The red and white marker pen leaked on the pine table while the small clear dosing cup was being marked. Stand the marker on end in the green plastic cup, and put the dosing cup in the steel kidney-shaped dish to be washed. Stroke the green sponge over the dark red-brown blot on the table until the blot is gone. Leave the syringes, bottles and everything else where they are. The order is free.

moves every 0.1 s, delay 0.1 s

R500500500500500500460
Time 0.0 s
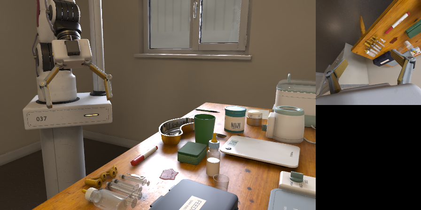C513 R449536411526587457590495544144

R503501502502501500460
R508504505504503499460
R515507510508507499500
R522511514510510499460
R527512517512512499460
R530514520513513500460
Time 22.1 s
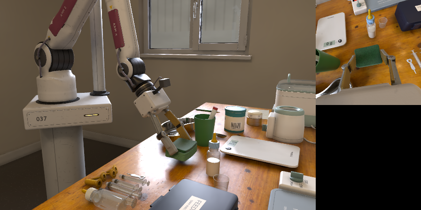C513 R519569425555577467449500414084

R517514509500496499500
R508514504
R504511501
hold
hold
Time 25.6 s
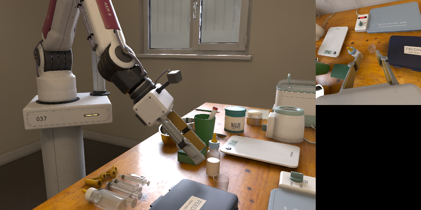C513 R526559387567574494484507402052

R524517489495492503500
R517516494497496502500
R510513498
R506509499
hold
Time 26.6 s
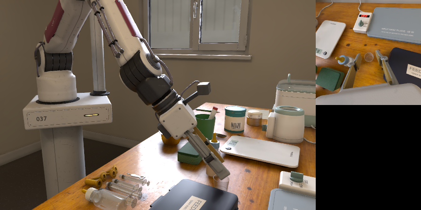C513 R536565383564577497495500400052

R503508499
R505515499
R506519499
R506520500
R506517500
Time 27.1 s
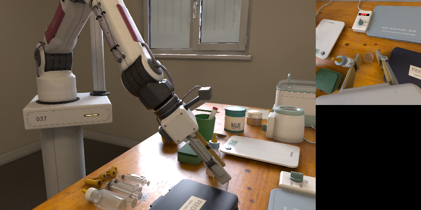C513 R537569383564577497495500400052

R504511500
hold
hold
R500500500500500500482
hold
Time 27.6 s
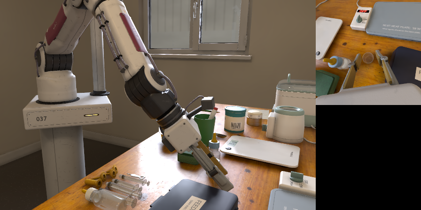C513 R539573383564577497495500400052

hold
R500500500
hold
hold
hold
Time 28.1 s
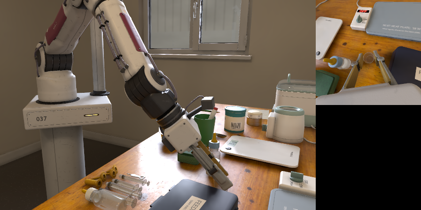C513 R539573383564577497495500400036

hold
R500494500
R500487500
R500473502
R499464504
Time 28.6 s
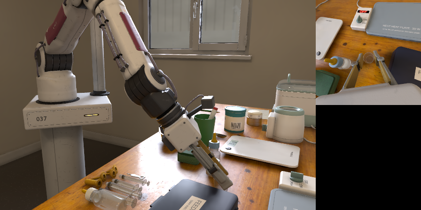C513 R539572383564577497495500400036

R498464507
R498471508
R499482506
hold
hold
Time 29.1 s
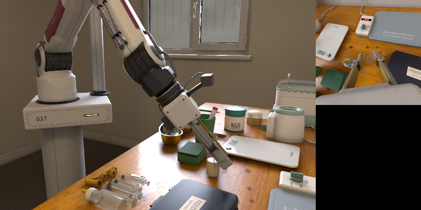C513 R538560385564577497495500400036

hold
hold
R496496503500499500500
R490490507
R480480515500498500500
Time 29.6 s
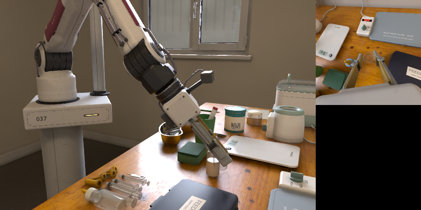C513 R538559385564577497496500400036

R471470522500497500500
R463463532500496500500
R459460541500495500500
R459461550500495500500
R462466558500494500500
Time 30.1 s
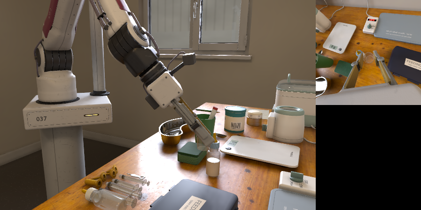C513 R527549393564576499499500400036

R468474565500494501500
R474482571501493501500
R480492575501494501500
R485501577501493500500
R489511577501493500500
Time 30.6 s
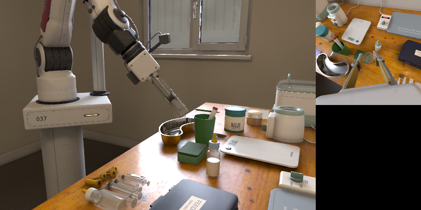C513 R515539417564576503506499400036

R492519575501493500500
R495528573501493500500
R496534569500494501500
R498537560500494501500
R498536550500495501500
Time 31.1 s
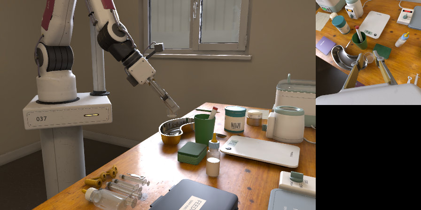C513 R511546446564576509514500401036

R499530537500496500500
R500523527
R500515517500498500500
R500510511
R500506506501499500500
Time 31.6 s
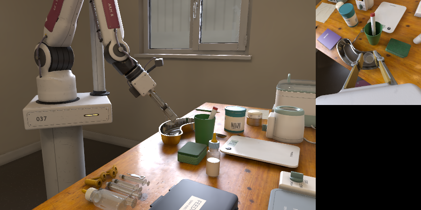C513 R511557461563577512519499402036

hold
hold
hold
hold
R500504500
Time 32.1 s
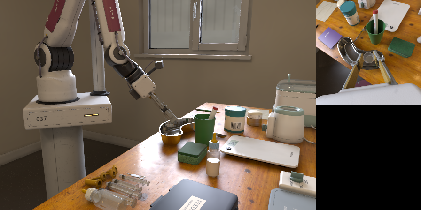C513 R511558462563577513520500402036

R500509500
R500518500
R499526501
R499530500
R500529500
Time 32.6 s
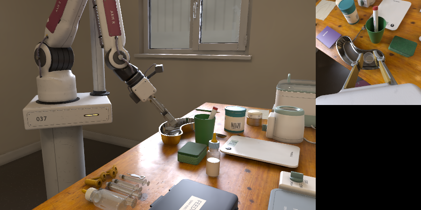C513 R511562462563577513520500402036

R500524500
R500518500
R500511500
R500506500
hold
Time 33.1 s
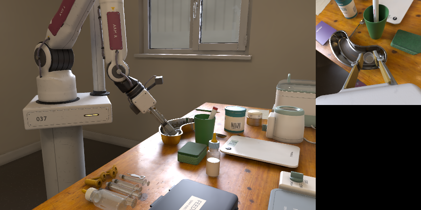C513 R511571462563577513520500402036

hold
hold
R500500500500500500511
hold
hold
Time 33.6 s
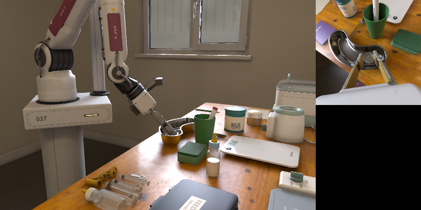C513 R511572462563577513520500402036

hold
hold
hold
R500499500
R499494500
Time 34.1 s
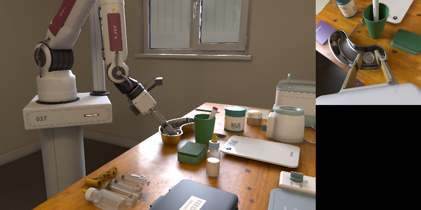C513 R511572462563576513520500402047

R498486500
R496473499
R495461498499500499500
R494451496497501498500
R494444495496501496500
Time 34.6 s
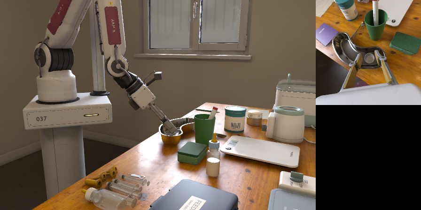C513 R510566462563576513520500402047

R493438492493502494500
R493434490491502492500
R492435489490503491500
R493440490491503490500
R494453492493502492500
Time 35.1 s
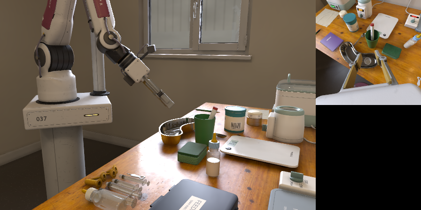C513 R507542459569572505517490402047

R496466494495502494500
R498480496
hold
R500497499499500499500
R500499500
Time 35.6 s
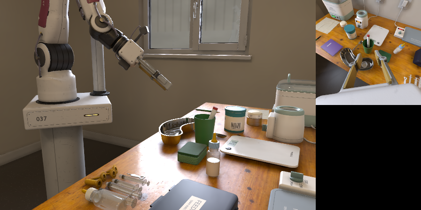C513 R506529457575567498514482403047

hold
hold
hold
hold
hold
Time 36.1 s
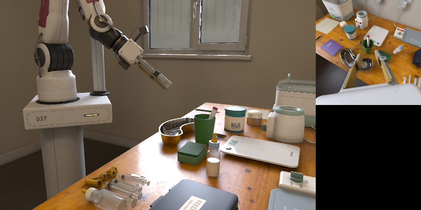C513 R506529457575566498514482403047

hold
hold
hold
hold
hold
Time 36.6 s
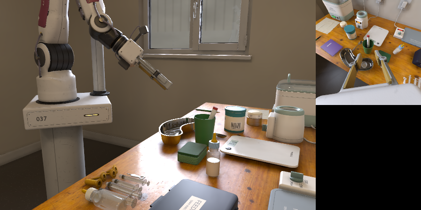C513 R506529457575566498514482403047

hold
hold
hold
hold
hold
